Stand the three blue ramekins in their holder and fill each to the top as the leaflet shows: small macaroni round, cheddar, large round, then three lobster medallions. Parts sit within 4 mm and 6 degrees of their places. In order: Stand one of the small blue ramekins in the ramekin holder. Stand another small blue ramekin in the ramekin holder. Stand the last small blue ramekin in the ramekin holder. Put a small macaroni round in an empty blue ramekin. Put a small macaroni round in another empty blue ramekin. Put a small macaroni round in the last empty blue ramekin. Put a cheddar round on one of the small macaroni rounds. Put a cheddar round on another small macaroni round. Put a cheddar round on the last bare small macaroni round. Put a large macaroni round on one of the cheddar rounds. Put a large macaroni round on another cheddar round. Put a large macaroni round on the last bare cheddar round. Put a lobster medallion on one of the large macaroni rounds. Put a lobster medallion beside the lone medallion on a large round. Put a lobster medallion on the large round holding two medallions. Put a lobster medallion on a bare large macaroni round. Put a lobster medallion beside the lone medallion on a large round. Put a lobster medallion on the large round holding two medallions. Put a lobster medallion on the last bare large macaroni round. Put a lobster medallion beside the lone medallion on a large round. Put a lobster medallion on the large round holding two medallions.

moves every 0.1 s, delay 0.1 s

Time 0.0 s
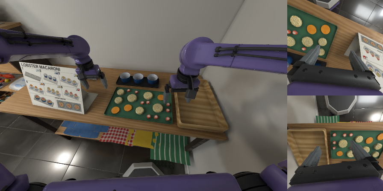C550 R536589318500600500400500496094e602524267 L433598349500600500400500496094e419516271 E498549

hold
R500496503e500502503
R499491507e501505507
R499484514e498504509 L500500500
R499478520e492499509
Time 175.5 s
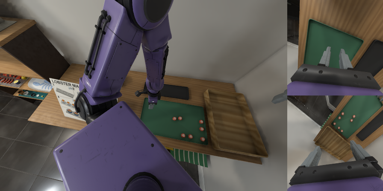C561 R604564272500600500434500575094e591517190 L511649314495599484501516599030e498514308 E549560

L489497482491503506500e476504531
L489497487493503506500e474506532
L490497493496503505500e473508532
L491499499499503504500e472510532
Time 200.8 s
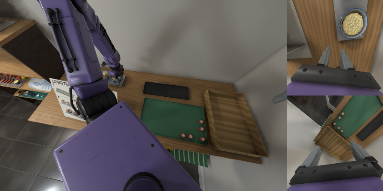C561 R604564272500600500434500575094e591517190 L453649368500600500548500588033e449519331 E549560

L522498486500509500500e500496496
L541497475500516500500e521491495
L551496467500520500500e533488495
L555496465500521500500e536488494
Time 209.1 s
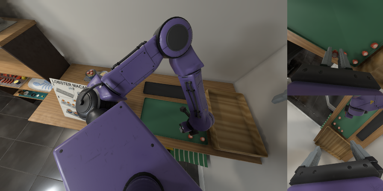C561 R604564273500600500434500575094e591517190 L559655280501600500597499525023e516540319 E549560

L458487547500489501500e456479527
L457493548500489501500e456484525
L456496548501489501500e454487524
L455497547501490501500
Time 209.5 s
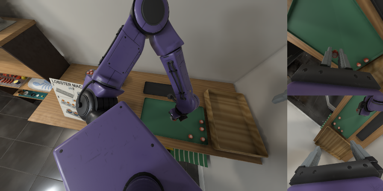C561 R604564272500600500434500575094e591517190 L542649299501600499592500540023e495530332 E549560

L454498546501490501500
L453498546500489501500
L452499544500489501500e444497515
L451500543500489501500e441500512
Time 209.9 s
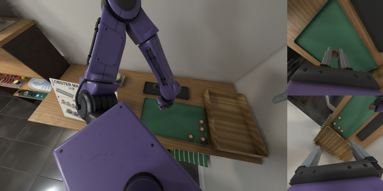C561 R604564272500600500434500575094e591517190 L528648314501600500587499550023e481527337 E549560

L450501542501490501500e441501507
L449502541501490501500e442502501
L447503539501489501500e444502496
L446504537500489501500e448501491
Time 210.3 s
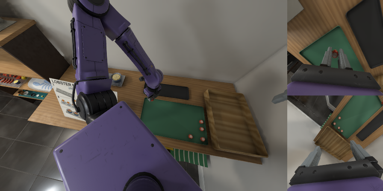C561 R604564272500600500434500575094e591517190 L510648329501600500579499561023e458527340 E549560

L445504534500489501500e461494485
L445505533500490502500e479486481
L444504533501490502500e493481480
L444503535501489501500e498483482
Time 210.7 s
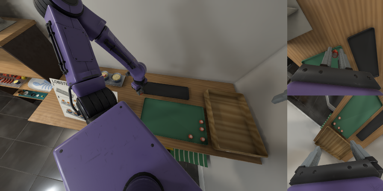C561 R604564272500600500434500575094e591517190 L491649342501600499570500571023e442526335 E549560

L444502536501489501500e501486486
L443502535500489501500e503490491
L443502534500490501500e503495495
L444501534501490501500e500499498
